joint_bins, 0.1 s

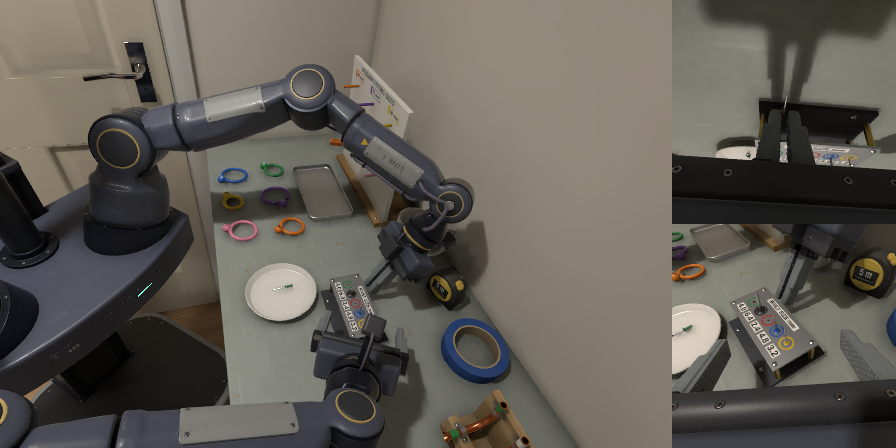R joints 0 81 40 49 3 61 86, 575 162 70, -23 85 -47, 96 27 0, 110. L joints 30 63 39 52 147 -94 50, 548 283 32, -35 -36 -87, 72 -70 0, 6. Torso joints 465. Camera 645 -166 591, -29 68 -67, 88 47 9

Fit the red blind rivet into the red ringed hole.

128 128 128 128 128 128 128 254 128 130 128 127 127 128 127 19 128
